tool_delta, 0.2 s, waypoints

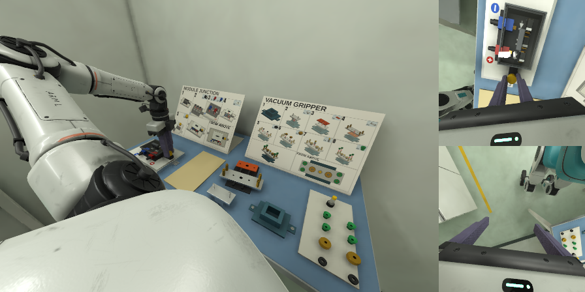R 365 186 -251, 0 100 0, -46 0 89, 128. L -231 391 547, 0 100 0, 26 0 97, 25. Base. Head 63 33. Camera 443, 0 55 84, 100 0 0

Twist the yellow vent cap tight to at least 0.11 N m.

L501500500500500535476 B500500500
